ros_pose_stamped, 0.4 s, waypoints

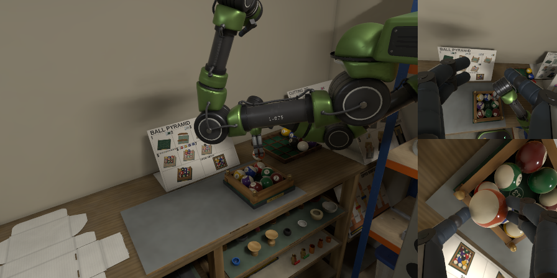R 563 142 145, -17 -3 -99, -83 55 12, 47, tips 0 -31 144, 12 33 147, -12 33 147. L 467 325 670, 83 -16 -53, -12 -99 11, 47, tips 0 33 145, 12 -32 147, -12 -32 146. Base. Camera -300 839 741, 80 -41 -43, -49 -87 -8
right_pose: {position: {x: 0.5627, y: 0.1419, z: 0.1450}, orientation: {x: 0.473, y: -0.877, z: -0.026, w: 0.082}}
right_gripper: {position: 0.0465}
right_thumb: {thumb_x: 0.0000, thumb_y: -0.0310, thumb_z: 0.1445}
right_index: {index_x: 0.0115, index_y: 0.0326, index_z: 0.1465}
right_middle: {middle_x: -0.0115, middle_y: 0.0327, middle_z: 0.1467}
left_pose: {position: {x: 0.4665, y: 0.3248, z: 0.6702}, orientation: {x: 0.874, y: -0.026, z: 0.479, w: 0.078}}
left_gripper: {position: 0.0474}
left_thumb: {thumb_x: 0.0000, thumb_y: 0.0328, thumb_z: 0.1454}
left_index: {index_x: 0.0115, index_y: -0.0318, index_z: 0.1467}
left_middle: {middle_x: -0.0115, middle_y: -0.0315, middle_z: 0.1462}
base: {forward: 0.0000, left: 0.0000, turn_left: 0.000}

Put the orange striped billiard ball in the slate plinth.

right_pose: {position: {x: 0.4996, y: 0.1985, z: 0.1139}, orientation: {x: 0.427, y: -0.895, z: -0.063, w: 0.114}}
right_gripper: {position: 0.0318}
right_thumb: {thumb_x: 0.0000, thumb_y: -0.0048, thumb_z: 0.1358}
right_index: {index_x: 0.0115, index_y: 0.0097, index_z: 0.1406}
right_middle: {middle_x: -0.0115, middle_y: 0.0098, middle_z: 0.1408}
left_pose: {position: {x: 0.4664, y: 0.3248, z: 0.6703}, orientation: {x: 0.874, y: -0.026, z: 0.479, w: 0.078}}
left_gripper: {position: 0.0476}
left_thumb: {thumb_x: 0.0000, thumb_y: 0.0326, thumb_z: 0.1453}
left_index: {index_x: 0.0115, index_y: -0.0318, index_z: 0.1466}
left_middle: {middle_x: -0.0115, middle_y: -0.0325, middle_z: 0.1461}
base: {forward: 0.0000, left: -0.0001, turn_left: 0.000}
